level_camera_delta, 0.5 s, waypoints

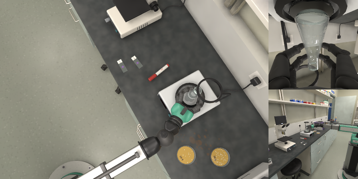R 268 1004 217, 58 19 79, -80 0 59, 45, tips 18 -31 146, 18 30 146, -18 20 146, -18 -22 146. Camera 1181, 0 97 23, 100 0 0

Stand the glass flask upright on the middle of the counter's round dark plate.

R500503500501501499486t500502500i500497500m500497500r500503500
